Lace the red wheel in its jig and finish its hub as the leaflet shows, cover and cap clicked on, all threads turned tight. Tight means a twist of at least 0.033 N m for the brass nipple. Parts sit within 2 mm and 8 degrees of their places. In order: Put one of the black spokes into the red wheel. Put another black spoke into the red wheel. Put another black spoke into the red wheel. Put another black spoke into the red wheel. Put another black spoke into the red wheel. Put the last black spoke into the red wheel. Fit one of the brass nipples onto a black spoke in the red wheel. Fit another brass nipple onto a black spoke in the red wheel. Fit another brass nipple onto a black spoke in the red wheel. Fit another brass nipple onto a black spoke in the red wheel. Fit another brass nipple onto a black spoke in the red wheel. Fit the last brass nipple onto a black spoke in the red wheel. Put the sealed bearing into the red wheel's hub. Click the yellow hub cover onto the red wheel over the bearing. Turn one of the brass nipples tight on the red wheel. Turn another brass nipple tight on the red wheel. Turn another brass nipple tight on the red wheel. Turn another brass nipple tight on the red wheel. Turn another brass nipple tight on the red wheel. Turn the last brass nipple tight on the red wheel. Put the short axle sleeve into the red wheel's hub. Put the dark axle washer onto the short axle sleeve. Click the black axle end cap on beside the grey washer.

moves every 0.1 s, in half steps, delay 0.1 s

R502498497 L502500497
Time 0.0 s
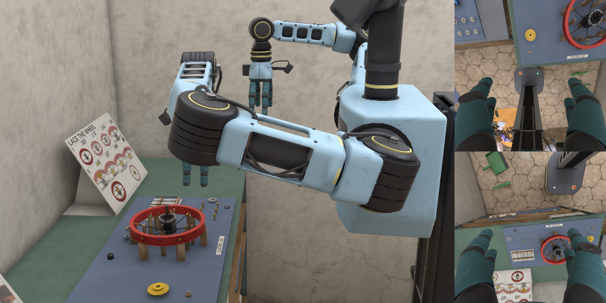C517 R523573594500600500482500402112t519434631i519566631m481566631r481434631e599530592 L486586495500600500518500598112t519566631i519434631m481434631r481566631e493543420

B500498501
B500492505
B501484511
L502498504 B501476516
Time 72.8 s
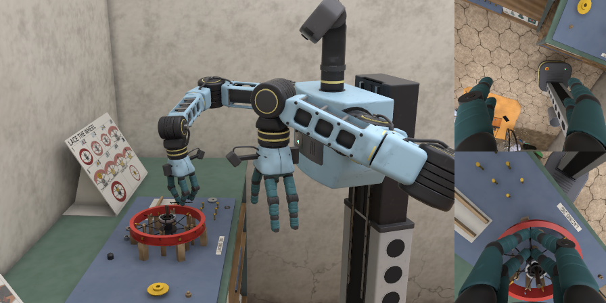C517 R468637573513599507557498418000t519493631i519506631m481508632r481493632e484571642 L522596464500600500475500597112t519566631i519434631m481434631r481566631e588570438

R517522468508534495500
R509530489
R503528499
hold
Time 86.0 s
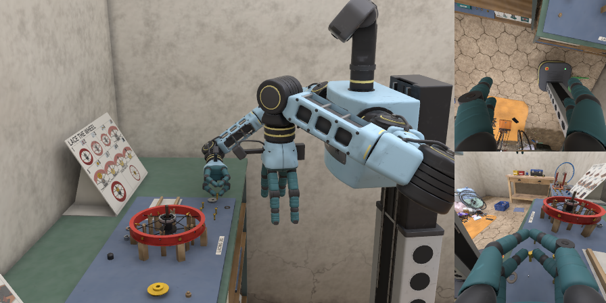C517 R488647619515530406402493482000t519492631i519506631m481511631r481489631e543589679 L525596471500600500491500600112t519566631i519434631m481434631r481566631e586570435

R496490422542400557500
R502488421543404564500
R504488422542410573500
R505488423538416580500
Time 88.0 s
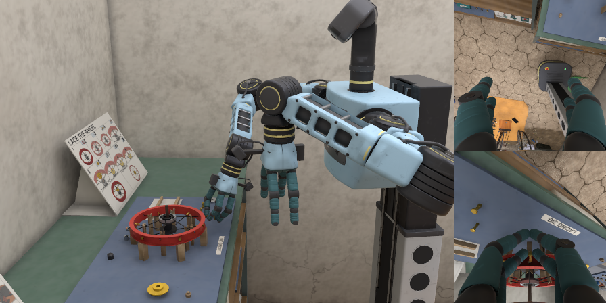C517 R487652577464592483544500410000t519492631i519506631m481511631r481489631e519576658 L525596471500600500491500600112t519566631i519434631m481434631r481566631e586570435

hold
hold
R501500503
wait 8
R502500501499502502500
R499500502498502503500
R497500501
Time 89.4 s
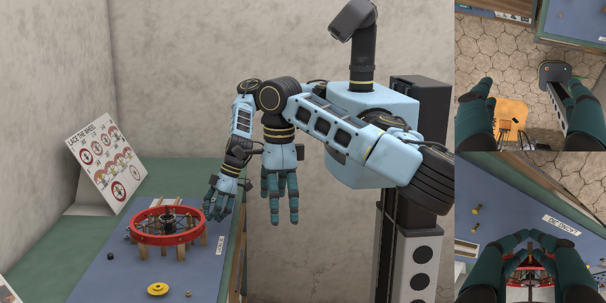C517 R487652577464592483543500410000t519492631i519506631m481511631r481489631e519577658 L525596471500600500491500600112t519566631i519434631m481434631r481566631e586570435

R496500500
R496498500
R497498498
R497498498
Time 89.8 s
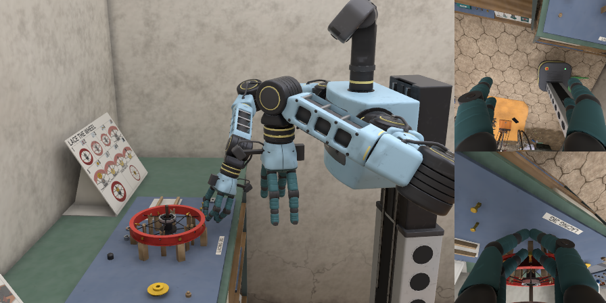C517 R486652577463591482543500410000t519492631i519506631m481511631r481489631e519577658 L525596471500600500491500600112t519566631i519434631m481434631r481566631e586570435

R497498498499500502500
hold
hold
hold
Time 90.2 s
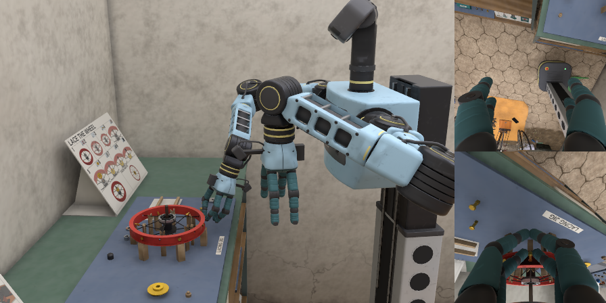C517 R485652577463591482543500410000t519492631i519506631m481511631r481489631e519577658 L525596471500600500491500600112t519566631i519434631m481434631r481566631e586570435

hold
R497498501
R492496497
R489496495
R490496496
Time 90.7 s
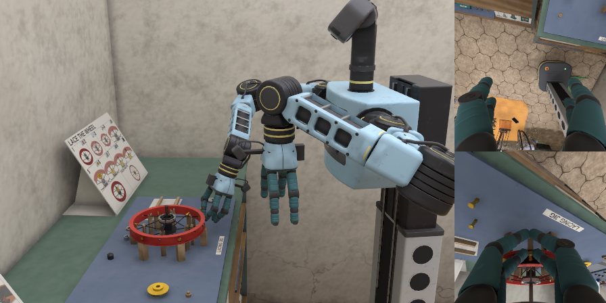C517 R484652576463591482543500410000t519492631i519506631m481511631r481489631e519577658 L525596471500600500491500600112t519566631i519434631m481434631r481566631e586570435

R493496496
Re496490495
R497498501t500499500i500500499m500498499r500502499
R499498502499500502500t500496500i500505500m500501500r500499500
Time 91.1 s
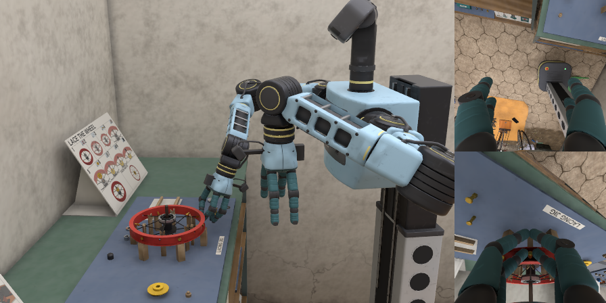C517 R483651576463591482543500410000t519492631i519506631m481511631r481489631e518576657 L525596471500600500491500600112t519566631i519434631m481434631r481566631e586570435

Rt500494500i500508500m500503500r500497500
Ri500508500m500503500r500497500
Rm500503500r500497500
R500498500m500503500r500497500
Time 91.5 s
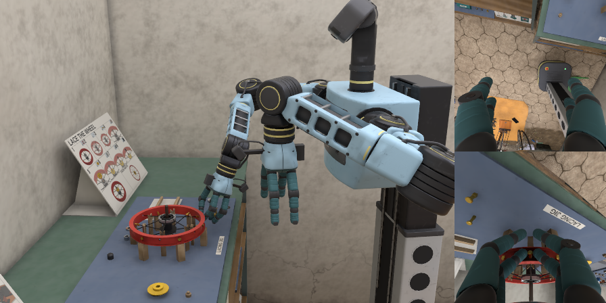C517 R483651576462591482543500410010t519487631i519513631m481513631r481487631e518576657 L525596471500600500491500600112t519566631i519434631m481434631r481566631e586570435

Rt500499500m500503500
Rr500498500
R505500503
R512502507
R518504509
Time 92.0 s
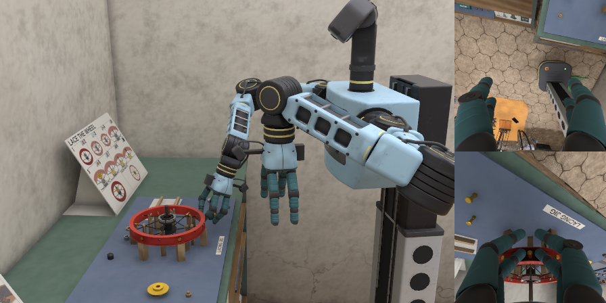C517 R483651576462591482543500410013t519485631i519515631m481515631r481485631e518576657 L525596471500600500491500600112t519566631i519434631m481434631r481566631e586570435

R520504510m500499500r500501500
R516502508
hold
hold
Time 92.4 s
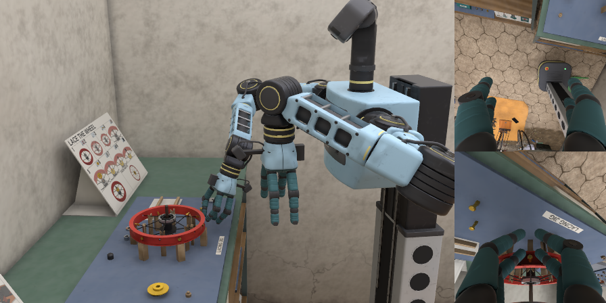C517 R486652577462591482543500410013t519485631i519515631m481515631r481485631e519576658 L525596471500600500491500600112t519566631i519434631m481434631r481566631e586570435

hold
Rt500505500i500495500m500495500r500505500
hold
Rm500495500r500505500
Rt500505500i500495500m500495500r500505500
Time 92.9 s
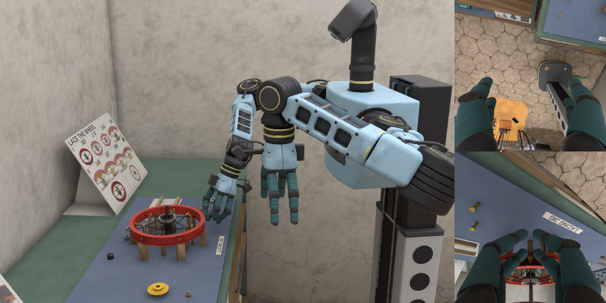C517 R486652577462591482543500410006t519489631i519511631m481511631r481489631e519576658 L525596471500600500491500600112t519566631i519434631m481434631r481566631e586570435

Rt500505500i500495500m500495500r500505500
Rt500505500m500495500r500505500
Rt500502499i500496498m500496498r500504498
R502502501t500512494i500481490m500481490r500518490
R499502502t500508497i500488495m500488495r500512495
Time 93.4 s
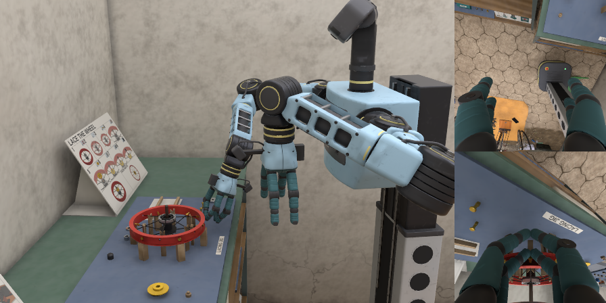C517 R486652577462591482543500410000t519494631i519507631m481507631r481493631e519576658 L525596471500600500491500600112t519566631i519434631m481434631r481566631e586570435

R496502500t500503499i500495498m500495498r500505498
R494498499t500502499m500496498r500504498
R493498496i500496498m500496498r500504498
R495498497
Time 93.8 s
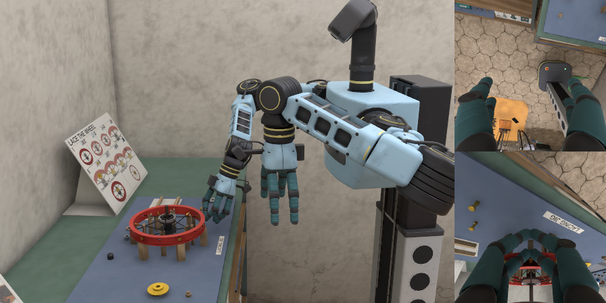C517 R485653577462591482543500410000t519494631i519507631m481506631r481494631e519576658 L525596471500600500491500600112t519566631i519434631m481434631r481566631e586570435

R497498498m500496498
R498498499t500502499
Rr500504498
hold
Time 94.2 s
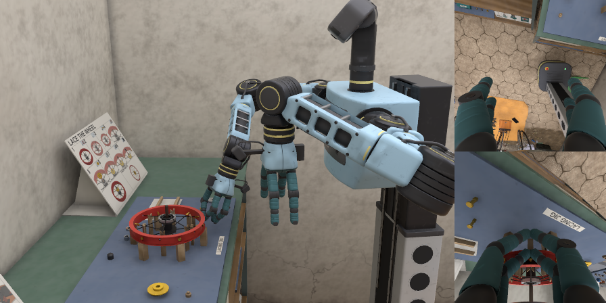C517 R484652576462591482543500410000t519494631i519507631m481506631r481494631e518576657 L525596471500600500491500600112t519566631i519434631m481434631r481566631e586570435

R507498504
R512500507i500496498
R515500509t500499499i500500499m500500499r500500499
R515502509t500494500i500505500m500506500r500495500
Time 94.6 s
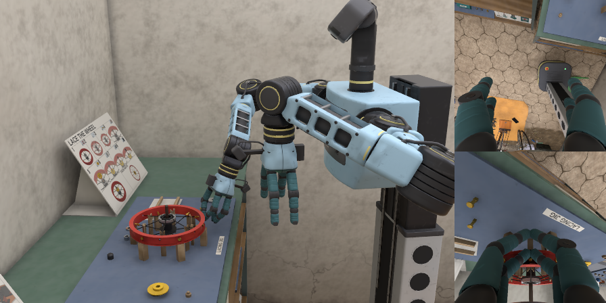C517 R484652576462591482543500410000t519494631i519507631m481506631r481494631e519576658 L525596471500600500491500600112t519566631i519434631m481434631r481566631e586570435

R512502507t500491500i500509500m500509500r500491500
Rt500492501i500508501r500492501
hold
Rt500499500
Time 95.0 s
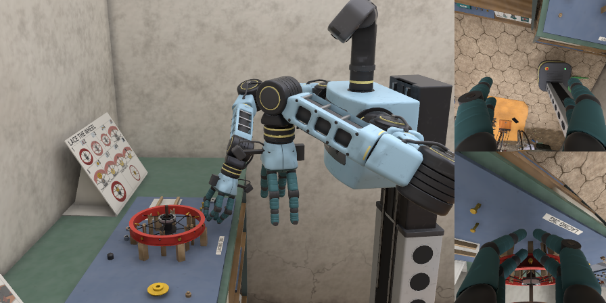C517 R486653578462591482543500410011t519486631i519513631m481513631r481487631e519577659 L525596471500600500491500600112t519566631i519434631m481434631r481566631e586570435

hold
hold
R505472503t500501500i500499500m500499500r500501500
R506448506500502496500t500498500i500502500m500502500r500498500
R501436522499520478500e507464511 Le497498501
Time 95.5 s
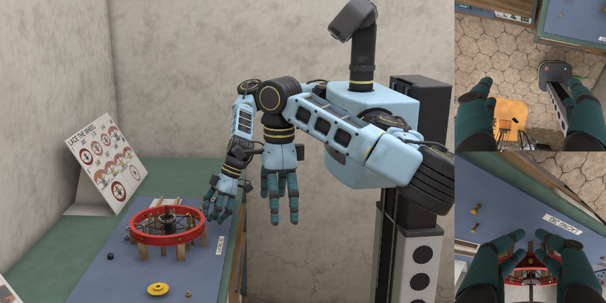C517 R486652578462591482543500410014t519485631i519515631m481515631r481485631e520576659 L525596471500600500491500600112t519566631i519434631m481434631r481566631e586570435

R491444537499540457500
R482462555494558433500
R477480563490568418500
R477492568484574412500
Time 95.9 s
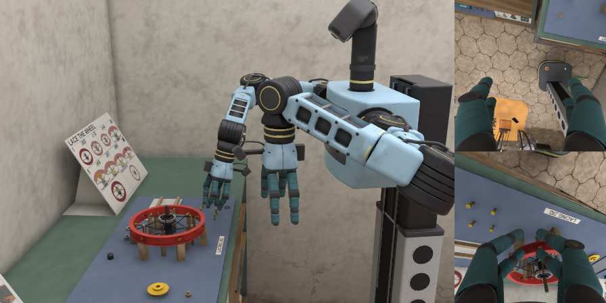C517 R486643583479597486524492403018t519483631i519517631m481517631r481483631e521571661 L525596471500600500491500600112t519566631i519434631m481434631r481566631e586570435

R477496571477576413500
R478500573471576414500
R479500576466576418500
R479502579461576422500
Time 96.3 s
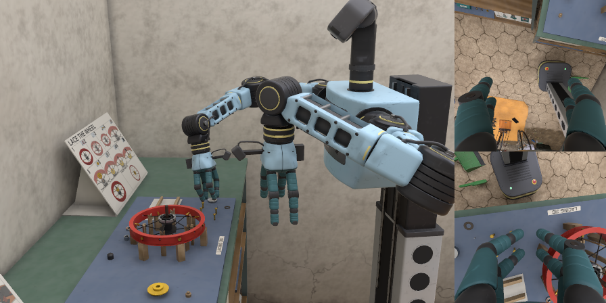C517 R483642595521594474473480406018t519483631i519517631m481517631r481483631e523575664 L525596471500600500491500600112t519566631i519434631m481434631r481566631e586570435

R479504579457578426500
R481506580451582432500
R483506581446586438500
R487506581444588446500
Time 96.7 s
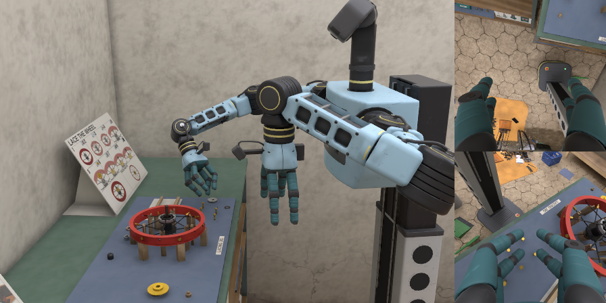C517 R479642608538564433421484441018t519483631i519517631m481517631r481483631e529585669 L525596471500600500491500600112t519566631i519434631m481434631r481566631e586570435

R487508581443590455500
R489516575447584467500
R490524565455574477500
R495536542471550487500
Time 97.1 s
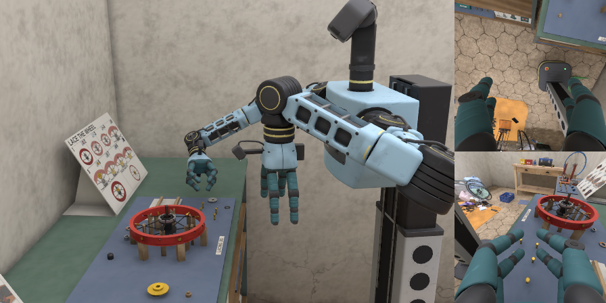C517 R476642620512533406401495485018t519483631i519517631m481517631r481483631e538590675 L525596471500600500491500600112t519566631i519434631m481434631r481566631e586570435

R500544519
R502546504
R503540499
R503526499
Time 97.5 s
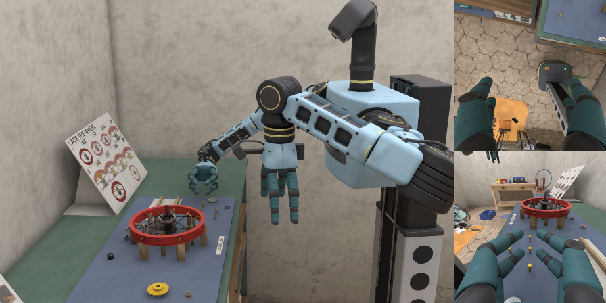C517 R475649625493520402400500507018t519483631i519517631m481517631r481483631e542594677 L525596471500600500491500600112t519566631i519434631m481434631r481566631e586570435

hold
R503504499
hold
hold
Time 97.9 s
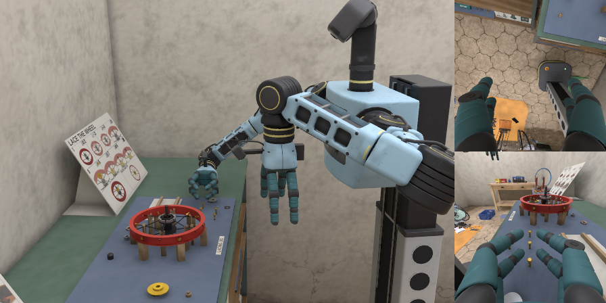C517 R475652625493520402400500507018t519483631i519517631m481517631r481483631e541596675 L525596471500600500491500600112t519566631i519434631m481434631r481566631e586570435

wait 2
R503498499
R504498498
hold
R501498498
hold
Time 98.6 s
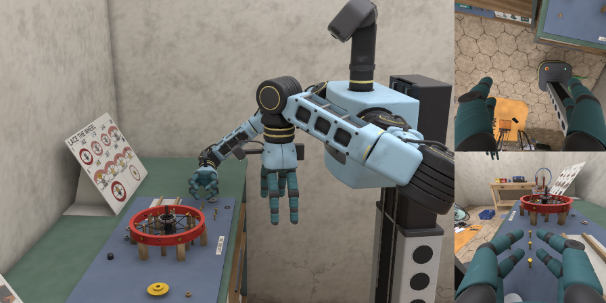C517 R475652625493521402400500507018t519483631i519517631m481517631r481483631e541596675 L525596471500600500491500600112t519566631i519434631m481434631r481566631e586570435

hold
R503498499
hold
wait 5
R502506501
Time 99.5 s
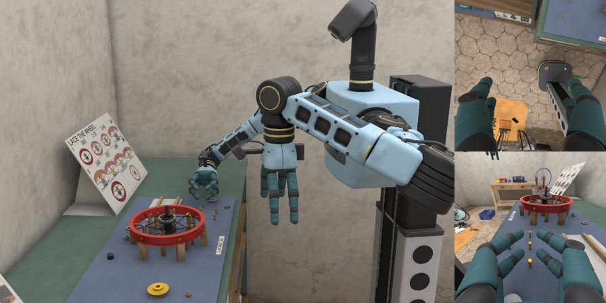C517 R475652625493521402400500507018t519483631i519517631m481517631r481483631e541596675 L525596471500600500491500600112t519566631i519434631m481434631r481566631e586570435

R503514502
R503520502
R503520499
R503518499
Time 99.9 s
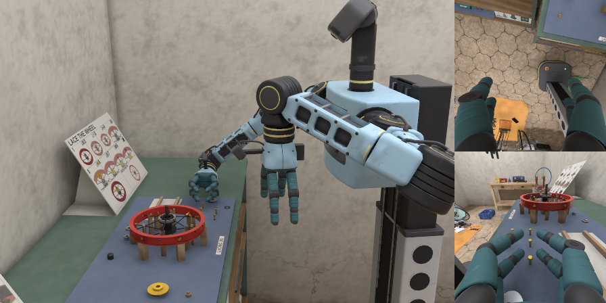C517 R475655625493520402400500507018t519483631i519517631m481517631r481483631e540598674 L525596471500600500491500600112t519566631i519434631m481434631r481566631e586570435

R503514499
hold
hold
hold
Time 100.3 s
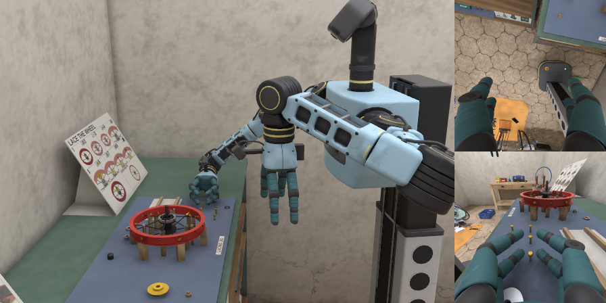C517 R475657625493521402400500507018t519483631i519517631m481517631r481483631e540599673 L525596471500600500491500600112t519566631i519434631m481434631r481566631e586570435

Rt500504500i500495500m500496500r500506500
hold
Rt500504500i500495500m500496500
Rt500505500i500494500m500496500r500506500
Ri500495500m500496500r500506500
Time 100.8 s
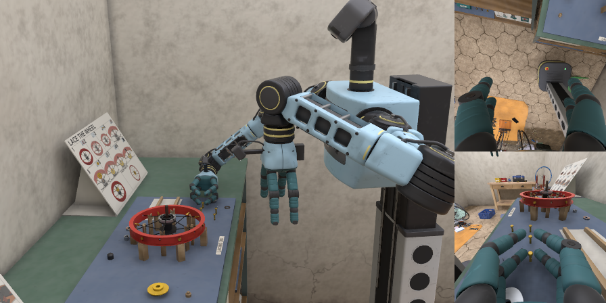C517 R475657625493521402400500507010t519487631i519513631m481514631r481488631e540599673 L525596471500600500491500600112t519566631i519434631m481434631r481566631e586570435

Rt500505500i500495500m500496500r500506500
Rt500505500i500494500m500501500r500500499
Rt500505500r500500499
Rt500501500i500498499m500496499r500506498
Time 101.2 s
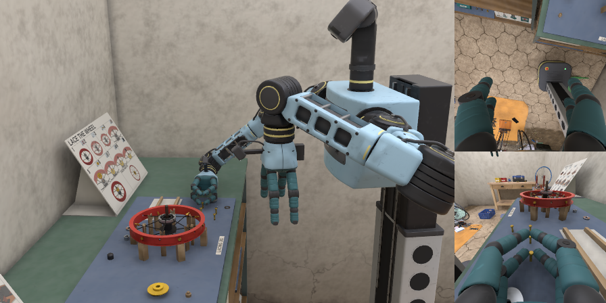C517 R475657625493521402400500507000t519493631i519507632m481514631r481490632e540599673 L525596471500600500491500600112t519566631i519434631m481434631r481566631e586570435

Rt500500499i500498498
Rt500501499i500497498m500494499r500507499
hold
Rr500506498
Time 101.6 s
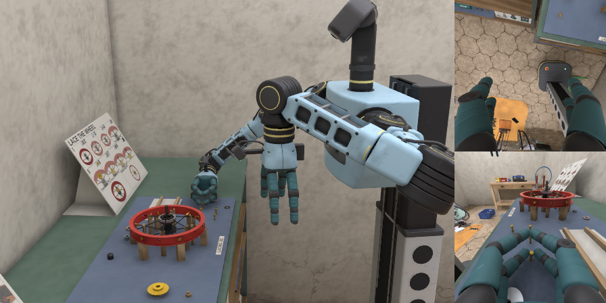C517 R475657625493521402400500507000t519493631i519506631m481513632r481491632e540599673 L525596471500600500491500600112t519566631i519434631m481434631r481566631e586570435

hold
hold
R502486501
R500470500
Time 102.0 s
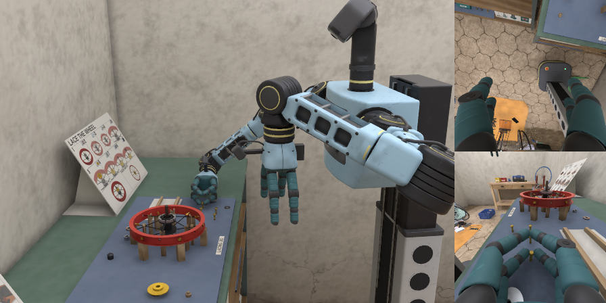C517 R475657625493521402400500507000t519493631i519506631m481513632r481491632e540599673 L525596471500600500491500600112t519566631i519434631m481434631r481566631e586570435

R499450497505496508500
R497440493508490517500
R491450485516474543500
R483468475523458569500e466478486
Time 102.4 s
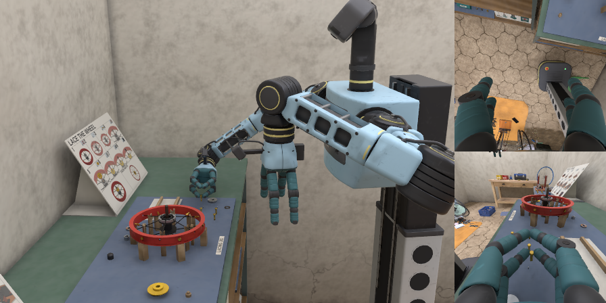C517 R475649624495524403400494504000t519493631i519506631m481513632r481492632e542595676 L525596471500600500491500600112t519566631i519434631m481434631r481566631e586570435

R476482466526444587500
R473488467526438594500
R474490465524434595500
R476492466522432594500
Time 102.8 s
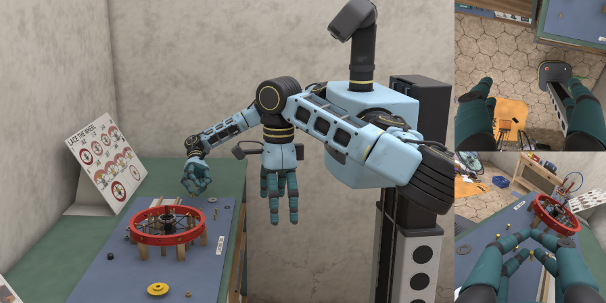C517 R470646619511542410425444465000t519493631i519506631m481513632r481492632e534591672 L525596471500600500491500600112t519566631i519434631m481434631r481566631e586570435

R476492466520430593500
R476492466519428592500
R476492466517426590500
R478492467516424588500
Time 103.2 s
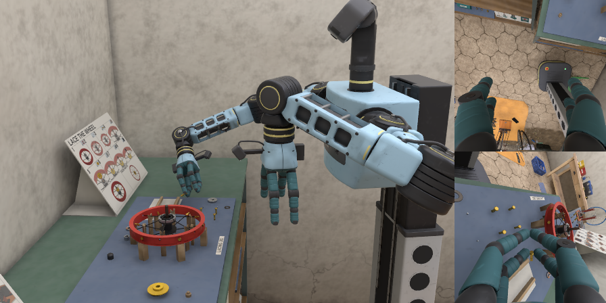C517 R466645614519558421476424439000t519493631i519506631m481513632r481492632e529590668 L525596471500600500491500600112t519566631i519434631m481434631r481566631e586570435

R479492466516422585500
R479492466517420583500
R479492466515416582500
R479492466516416581500
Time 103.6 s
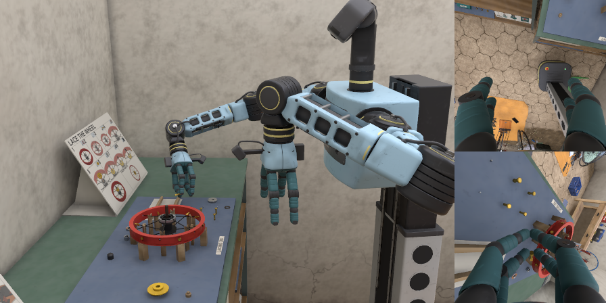C517 R462645608518577439552440440000t519493631i519506631m481513632r481492632e524586663 L525596471500600500491500600112t519566631i519434631m481434631r481566631e586570435

R480492468518414577500
R481492467521414576500
R481494470521414572500
R483502471520420567500
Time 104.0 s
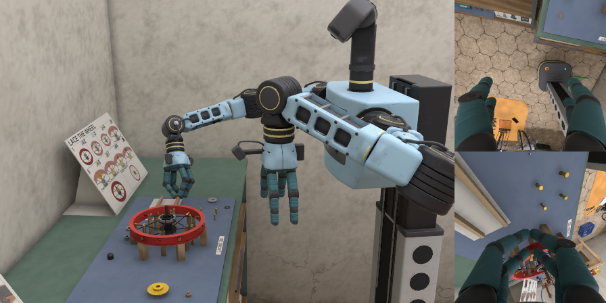C517 R458644603509588454591474469000t519493631i519506631m481513632r481492632e522584661 L525596471500600500491500600112t519566631i519434631m481434631r481566631e586570435

R489522479513442548500e492498490
R495540485507468526500e495506490
R500542488503488511500
R500534488
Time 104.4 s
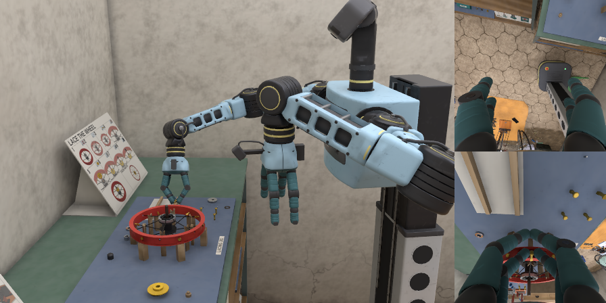C517 R456648599499593462600500500000t519493631i519506631m481513632r481492632e521583660 L525596471500600500491500600112t519566631i519434631m481434631r481566631e586570435

R501518491
hold
hold
hold
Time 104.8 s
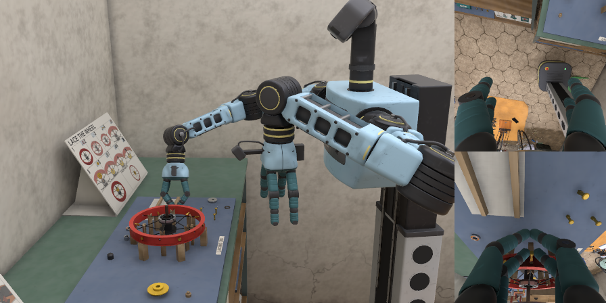C517 R456652598499593462600502500000t519493631i519506631m481513632r481492632e520585658 L525596471500600500491500600112t519566631i519434631m481434631r481566631e586570435

hold
hold
hold
hold
R503500502
hold
hold
R502498501
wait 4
R503498499498504499500
R505498496497510498500
